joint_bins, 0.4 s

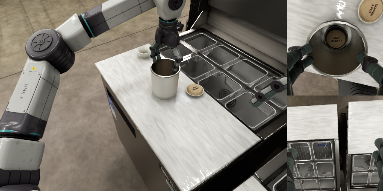R joints 157 6 -97 59 135 -113 -31, 580 -19 366, 0 0 -100, 0 100 0, 126, tips 0 -75 146, 12 74 147, -12 74 147. L joints -38 129 65 61 -74 104 -70, 661 432 161, -1 2 -100, 22 -97 -2, 74, tips 0 46 145, 12 -45 147, -12 -45 147. Torso joints 129. Camera 320 -30 599, 31 61 -73, 86 -51 -5

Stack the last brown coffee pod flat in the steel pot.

128 128 128 128 128 128 128 255 128 128 128 128 128 128 128 128 128 122 148 131 106 131 126 109 159 128 129 128 128 126 128 128 126 128 128
